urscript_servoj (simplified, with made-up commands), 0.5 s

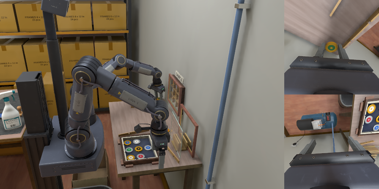R joints -3 12 -25 101 -15 61 -14, 399 -378 202, 0 0 -100, 0 100 0, 110. L joints 31 58 16 50 -38 58 20, 630 476 47, 16 9 -98, -49 87 0, 42. Torso joints 516. Base. Camera 179 -1153 876, 17 89 -43, 98 -18 1
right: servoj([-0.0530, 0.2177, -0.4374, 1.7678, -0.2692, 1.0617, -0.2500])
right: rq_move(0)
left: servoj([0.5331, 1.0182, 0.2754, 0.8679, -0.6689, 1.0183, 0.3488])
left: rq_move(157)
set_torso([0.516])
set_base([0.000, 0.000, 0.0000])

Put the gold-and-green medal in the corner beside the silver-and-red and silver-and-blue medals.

right: servoj([-0.0523, 0.2191, -0.4375, 1.7681, -0.2687, 1.0602, -0.2504])
left: servoj([0.4486, 0.8172, 0.3163, 1.3357, -0.7669, 0.8746, 0.4624])
left: rq_move(179)
